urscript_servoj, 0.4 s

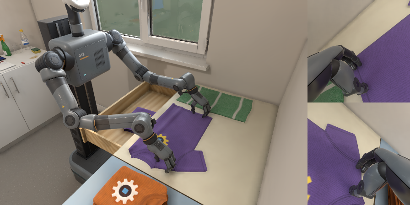R joints 32 17 -22 77 11 -67 29, 698 -176 153, 0 1 -100, 100 -1 0, 47, tips 17 15 124, 26 79 124, 6 79 125, -15 79 121. L joints 29 18 -11 79 13 -67 17, 692 253 154, 0 0 -100, -100 0 0, 47, tips 17 -15 124, 26 -79 124, 6 -79 125, -15 -79 121. Torso joints 602. Base. Camera 997 -703 911, -45 69 -57, 84 54 -2
servoj([0.5653, 0.2978, -0.3874, 1.3426, 0.1982, -1.1664, 0.5049]) # right
rq_move(129) # right
set_thumb([0.017, 0.015, 0.124]) # right
set_index([0.026, 0.079, 0.124]) # right
set_middle([0.006, 0.079, 0.125]) # right
set_ring([-0.015, 0.079, 0.121]) # right
servoj([0.5019, 0.3131, -0.1963, 1.3709, 0.2327, -1.1715, 0.2943]) # left
rq_move(130) # left
set_thumb([0.017, -0.015, 0.124]) # left
set_index([0.026, -0.079, 0.124]) # left
set_middle([0.006, -0.079, 0.125]) # left
set_ring([-0.015, -0.079, 0.121]) # left
set_torso([0.602])
set_base([0.000, 0.000, 0.0000])

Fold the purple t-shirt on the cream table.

servoj([0.5627, 0.2944, -0.3913, 1.3290, 0.1944, -1.1518, 0.5067]) # right
rq_move(130) # right
set_thumb([0.017, 0.014, 0.124]) # right
set_index([0.027, 0.079, 0.124]) # right
set_middle([0.006, 0.078, 0.124]) # right
set_ring([-0.016, 0.079, 0.121]) # right
servoj([0.4995, 0.3108, -0.1988, 1.3567, 0.2312, -1.1558, 0.2935]) # left
rq_move(129) # left
set_index([0.027, -0.078, 0.124]) # left
set_ring([-0.016, -0.079, 0.121]) # left
set_base([0.000, 0.000, 0.0003])
